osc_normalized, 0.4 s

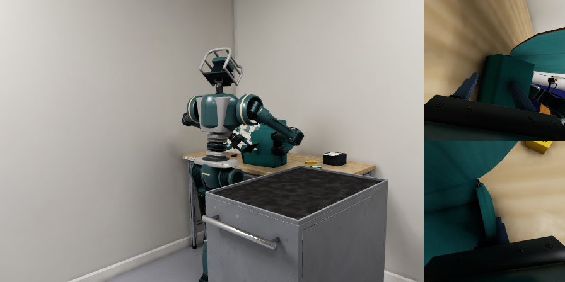R 503 -132 22, 35 2 -94, 4 -100 -1, 9. L 482 164 90, 40 -65 -65, 3 -70 72, 70. Base. Camera -1516 -1424 533, 71 69 -14, 70 -72 -3

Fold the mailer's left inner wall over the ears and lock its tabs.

[0.000, 0.000, 0.000, 0.000, 0.000, 0.000, 1.00, 0.014, -0.223, 0.064, 0.000, 0.000, 0.000, -0.27, 0.000, 0.000, 0.000]
